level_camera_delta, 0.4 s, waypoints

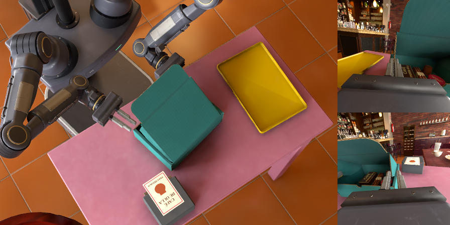R -167 1683 546, 81 10 -57, -58 0 -82, 16. L 35 1707 699, 73 -4 -69, -69 -1 -73, 2. Base. Camera 1813, -2 94 33, 100 2 0

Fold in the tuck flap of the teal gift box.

R488418486513489523484 L499500500500500500498 B500500500
